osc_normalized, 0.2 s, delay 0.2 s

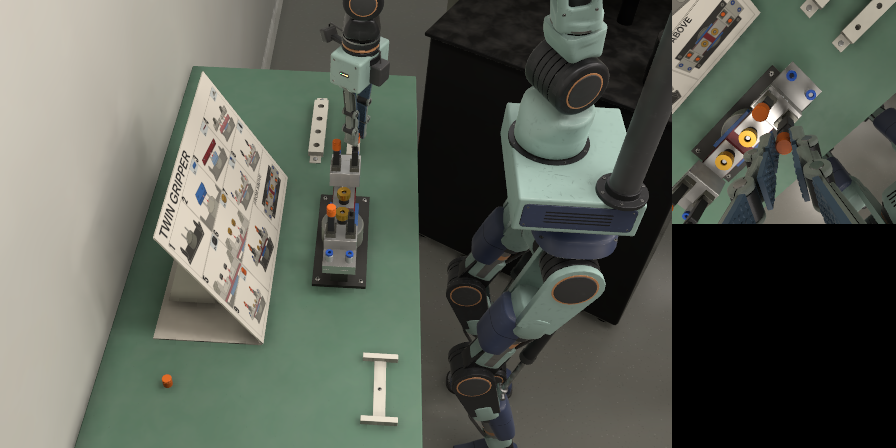R 389 33 207, 1 1 -100, -49 -87 -1, 15. Base. Camera 360 1154 1144, 4 -69 -73, -100 -7 1

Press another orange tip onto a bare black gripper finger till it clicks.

[-0.004, -0.001, -0.024, 0.000, 0.000, 0.000, 0.88, 0.000, 0.000, 0.000]
